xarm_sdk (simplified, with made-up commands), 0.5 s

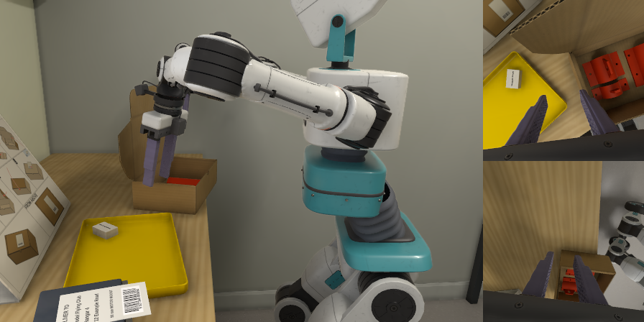R 578 -278 968, 0 37 -93, -100 0 1, 38. L 497 139 913, 20 -5 -98, -21 -98 0, 61. Base. Camera 181 967 1201, 12 -96 -27, -99 -14 3
right.set_servo_cartesian([578.3, -278.3, 968.1, 179.6, 22.0, -90.4])
right.set_gripper_position(249)
left.set_servo_cartesian([496.8, 138.6, 912.9, 179.8, -11.6, -12.0])
left.set_gripper_position(403)
base.move(0.0, 0.0, 0.0)

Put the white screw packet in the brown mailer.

right.set_servo_cartesian([578.4, -278.2, 968.2, 179.6, 21.9, -90.4])
left.set_servo_cartesian([552.5, 238.0, 891.2, 180.3, -23.4, -23.3])
base.move(0.0, -0.1, 0.0)
